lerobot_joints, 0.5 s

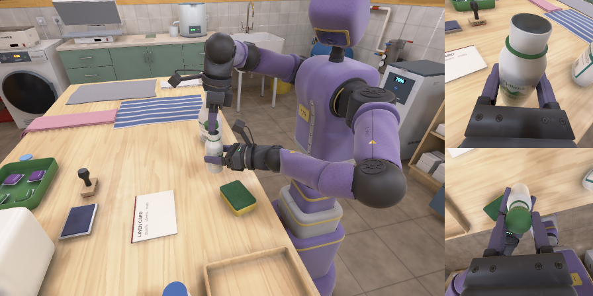R joints 114 -6 -81 55 92 -103 -108, 417 62 210, 14 -3 -99, -18 -98 0, 34. L joints 87 59 -108 129 -26 -36 -75, 416 61 111, 79 -59 -18, -59 -80 0, 46. Torso joints 327. Camera 508 583 493, -18 -80 -57, -97 23 -1
{"right_j1.pos": 113.6, "right_j2.pos": -5.7, "right_j3.pos": -80.7, "right_j4.pos": 54.8, "right_j5.pos": 92.1, "right_j6.pos": -103.5, "right_j7.pos": -108.2, "right_grip.pos": 50, "left_j1.pos": 87.2, "left_j2.pos": 59.4, "left_j3.pos": -108.2, "left_j4.pos": 128.6, "left_j5.pos": -25.9, "left_j6.pos": -36.0, "left_j7.pos": -75.4, "left_grip.pos": 68, "t1.pos": 326.8}

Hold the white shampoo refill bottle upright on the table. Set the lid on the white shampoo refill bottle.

{"right_j1.pos": 114.0, "right_j2.pos": -5.1, "right_j3.pos": -83.9, "right_j4.pos": 56.4, "right_j5.pos": 94.5, "right_j6.pos": -101.0, "right_j7.pos": -107.2, "right_grip.pos": 0, "left_j1.pos": 87.7, "left_j2.pos": 59.5, "left_j3.pos": -108.3, "left_j4.pos": 128.9, "left_j5.pos": -25.4, "left_j6.pos": -36.0, "left_j7.pos": -75.6, "left_grip.pos": 53, "t1.pos": 325.1}
